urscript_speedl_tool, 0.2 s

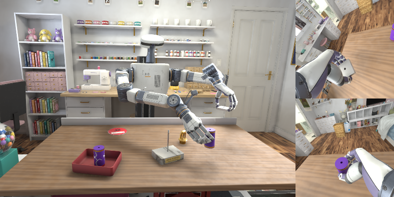R 279 324 751, 73 67 -10, -13 0 -99, 37, tips 15 19 124, 21 71 126, 4 71 126, -13 65 122, -28 67 109. L 425 250 967, 0 100 0, -71 0 71, 51, tips 15 -13 124, 21 -79 125, 4 -79 126, -12 -79 122, -28 -74 109. Base. Camera 439, 0 21 98, 100 -2 0

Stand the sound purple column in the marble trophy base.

speedl(in_tool([0.177, -0.001, -0.158, 0.00, 0.00, 0.00]), a=5) # right
rq_move(197) # right
set_thumb([0.000, 0.000, 0.000]) # right
set_index([0.000, 0.000, 0.000]) # right
set_middle([0.000, 0.000, 0.000]) # right
set_ring([0.000, 0.000, 0.000]) # right
set_little([0.000, 0.000, 0.000]) # right
speedl(in_tool([0.000, 0.000, 0.000, 0.00, 0.00, 0.00]), a=5) # left
rq_move(160) # left
set_thumb([0.000, 0.000, 0.000]) # left
set_index([0.000, 0.000, 0.000]) # left
set_middle([0.000, 0.000, 0.000]) # left
set_ring([0.000, 0.000, 0.000]) # left
set_little([0.000, 0.000, 0.000]) # left
set_base([0.000, 0.000, 0.00])
